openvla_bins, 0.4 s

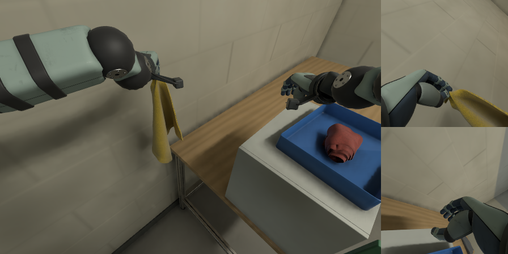R 271 -78 502, 1 43 90, 1 -90 43, 33, tips 12 16 104, 17 62 105, 3 62 105, -11 63 102. L -103 -147 525, -2 28 96, 4 96 -28, 0, tips 11 -41 101, 19 -46 105, 4 -47 106, -11 -41 103. Base. Head 0 43. Camera 766, 0 -73 -69

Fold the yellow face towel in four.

128 128 127 128 128 128 105 128 128 128 128 128 128 128 128 128 128 128 128 128 128 127 128 128 128 0 128 128 128 128 128 128 128 128 128 128 128 128 69 91 178 128 128
